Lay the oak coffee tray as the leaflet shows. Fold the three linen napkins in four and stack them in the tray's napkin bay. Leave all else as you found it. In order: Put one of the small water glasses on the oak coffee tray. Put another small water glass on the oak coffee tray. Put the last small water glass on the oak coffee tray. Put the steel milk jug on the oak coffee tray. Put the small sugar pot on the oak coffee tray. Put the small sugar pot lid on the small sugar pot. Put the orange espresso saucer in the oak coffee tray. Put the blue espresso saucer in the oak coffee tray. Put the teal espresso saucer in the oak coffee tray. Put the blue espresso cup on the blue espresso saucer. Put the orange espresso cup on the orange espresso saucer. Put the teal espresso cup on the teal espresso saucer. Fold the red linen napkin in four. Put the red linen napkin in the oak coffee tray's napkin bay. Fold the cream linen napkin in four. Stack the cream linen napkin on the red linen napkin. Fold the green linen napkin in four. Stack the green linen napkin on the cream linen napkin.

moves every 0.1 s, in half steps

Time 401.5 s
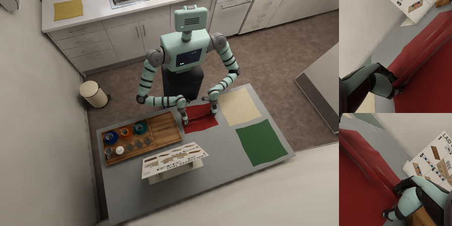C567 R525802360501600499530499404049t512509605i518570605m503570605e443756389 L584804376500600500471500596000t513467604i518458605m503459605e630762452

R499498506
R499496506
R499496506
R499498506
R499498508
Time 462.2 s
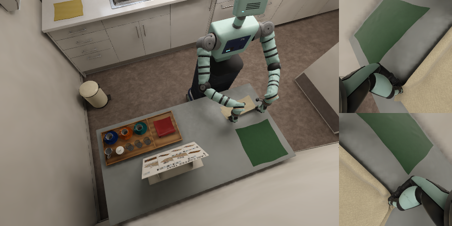C567 R621801364484588545528547417000t512535604i517537604m503541606e562752410 L679801384485588545472453583000t512468604i518459605m502460605e706752454

R505502485m502489494 L507502485
R502500490i498486492 L504500491
Rm502487493
R500496500
Rt506524488 L502496502
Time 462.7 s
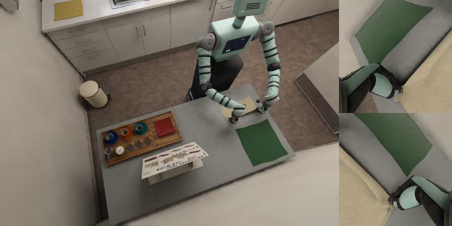C567 R622802362484588544528547416000t510537603i517536603m503542607e564751409 L680802382485588545472453584000t512467604i518459605m502460605e704751453

hold
hold
R500494500498502500500 L500494500498500500500
R500490498496502499500 L501490496496500499500
R501484494494500497500 L503486494494500497500
R501482492493500497500 L503482493491500496500
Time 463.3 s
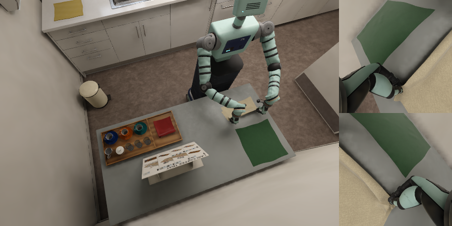C567 R622800361486590542528544415000t510538603i517536603m503542607e563751409 L680800380486590542471455585000t512467604i518459605m502460605e705750452

R502480490491500496500 L504480491490500498500
R502480488489500496500 L506480489489500496500
R503486486489500496500 L507486487489500496500
R505492485489500496500 L507494485489500496500
R505498483488500498500 L507498483489502496500
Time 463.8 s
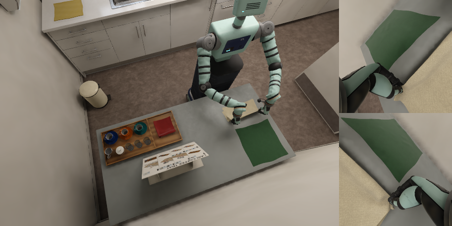C567 R624797357489594533530535411000t510538603i517536603m503542607e562750409 L682797376489594533470466589000t512467604i518459605m502460605e706750453

R505502483488500498500 L507500483489500496500
R505506483489500496500 L507506483490500498500
R503508484491500496500 L505510485490500498500
R503512486494500499500 L505510487493500497500
R502512490496500499500 L504512491494500497500
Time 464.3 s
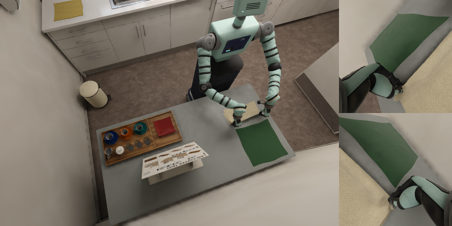C567 R625800351492597525531526408000t510538603i517536603m503542607e564750409 L684800371492597525469474592000t512468604i518459605m502460605e705750452

R501510494496500499500 L503510493
R501508496 L503508496498500500500
R500502498498502498500
L500498502
hold
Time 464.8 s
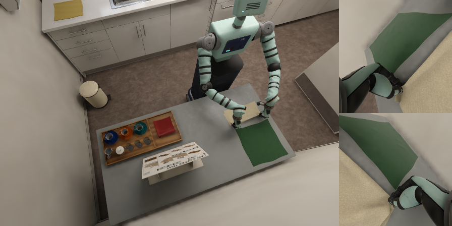C567 R626802350493597523530524408000t510538603i517536603m503542607e564750409 L684802369493597523469476592000t512468604i518459605m502460605e704750452

hold
hold
R499498504500498502500t505521490i498489494m501489493 Lt504476489i497517491m502506496
Rt503507496i500503500m500499496 Lt502489495i499504497m501498498
R500496502t502490500i501515502m500511499 L500496502t501505499i500490500m501488500
R498494500t502484501i501517502m500514498 L500494500498500500500t501511500i500485500m500487500
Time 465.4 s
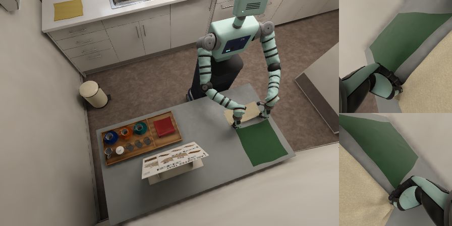C567 R626802350492597523531524408000t510536603i518544604m503547605e565750409 L684802369493597523469476592000t512468603i518455605m503454604e704750452

R500494498496500499500t503483502i501514501m500512500 L500494498496500499500t501513501i499484500m501485501
R503494496493500497500t501489502i499510501m500507500 L501494496492500499500t500509501i499490500m501491500
R503494494487500495500i499505500 L503494494487500495500m501496500
R504494491485500495500t500499500 L504494491485500495500i500500501
R504490491483500493500 L504490491483500495500t500499500i500501500
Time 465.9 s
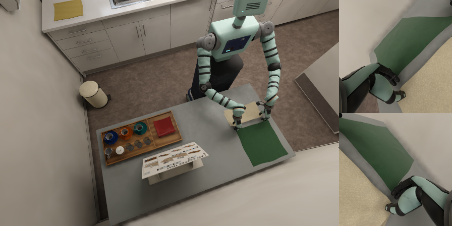C567 R627801347495599513531514406022t513522605i518556605m503557605e563751409 L685801366496599513468487594023t512479604i518442605m503443605e705751453

R501482494483500493500 L503482494483500495500t500499500i500501500
R496468501485500495500 L500472502485500495500
R492460509487500495500 L495464507489500496500
R486462518491500496500 L491464513491500496500
R479470525494500499500 L491468517
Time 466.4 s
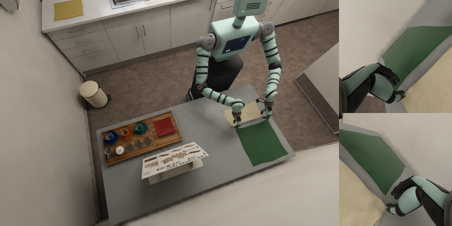C567 R625793348500600500532500405022t513522604i518557605m503557605e556753411 L685793367500600500468500595022t512478604i517444605m503443605e709752457

R476476530 L488474522496500499500
R473480534 L485478528
R476484530 L487482526
R483486525 L490486522
R486490520 L491488517
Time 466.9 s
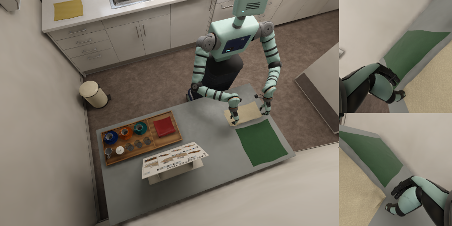C567 R619789356500600500532500405022t513522604i518557605m503557605e548756414 L681789373500600499468501595022t512478604i517444605m503443605e710754460

R489492514 L492490511
R494494509
L499496504
hold
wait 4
R502496502
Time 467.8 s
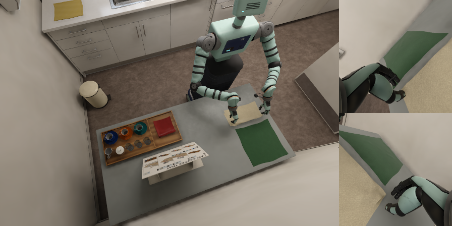C567 R618788357499600500532500405022t513522604i518557605m503557605e546756415 L681788374500600499468501595022t512478604i517444605m503443605e710755461

hold
hold
hold
B502496500
B506485502
B511471503
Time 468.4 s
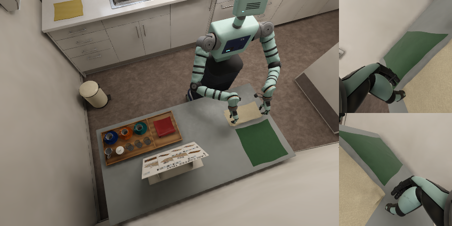C567 R617787356499600500532500405022t513522604i518557605m503557605e544756413 L680788373499600499468501595022t512478604i517444605m503443605e708755459

B516460504
B518455505
B517457505
B513466503
B507481502
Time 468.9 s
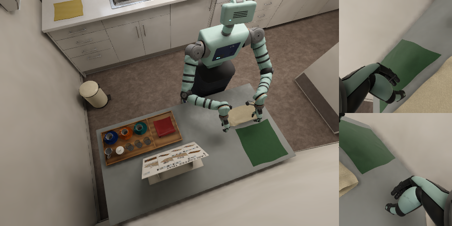C567 R598789339500600501533501406022t513522604i518557605m503557605e527756397 L660788357501600500467500594022t512478604i517444605m503443605e691755446

hold
hold
hold
hold
hold
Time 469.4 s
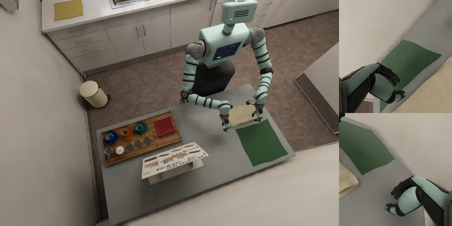C567 R600788340499600500534500406022t513522604i518557605m503557605e526756396 L662788358500600499466501594022t512478604i517444605m503443605e689755445

hold
L498496502
hold
hold
hold
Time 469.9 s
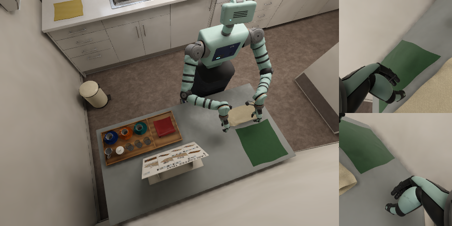C567 R599788340499600500534500406022t513522604i518557605m503557605e526756396 L661788358500600499466501594022t512478604i517444605m503443605e689755445

R503498507500494500500t500495500i500505500m500505500 L500498502500506500500t500507500i500494500m500494500
R508498514500488500500t500489500i500511500m500511500 L500498502500512500500t500512500i500488500m500488500
R512498521500482500500t500485500i500515500m500515500 L500498502500518500500t500516500i500485500m500485500
R519498528500476500500 L501498504500524500500
R522500533500472500500 L503498507500528500500t500507500
